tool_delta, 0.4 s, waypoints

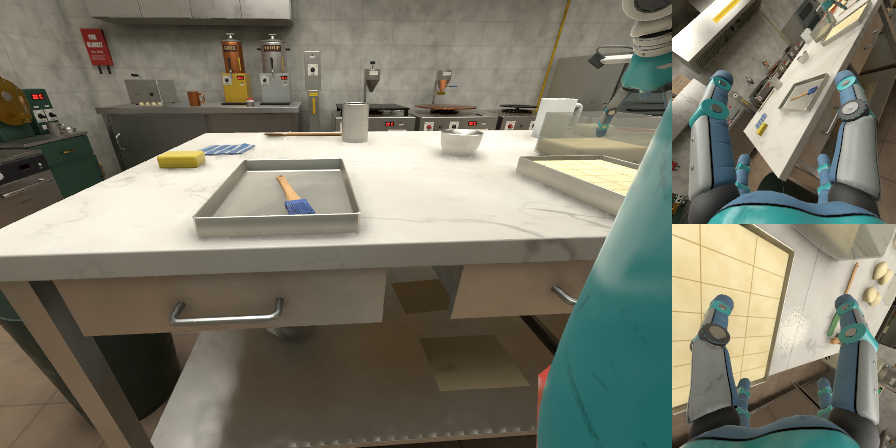R 548 50 508, 58 79 21, 76 -44 -48, 126, tips 0 -72 123, 73 0 123, 0 73 123, -73 0 123. L -328 -42 29, 55 7 83, 83 2 -56, 126, tips 0 73 123, 73 0 123, 0 -73 123, -73 0 123. Camera 185, 0 45 89, 100 0 0

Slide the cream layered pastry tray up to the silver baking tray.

R531575558491492516500t500500500i499500500m500500500r501500500 L500500500
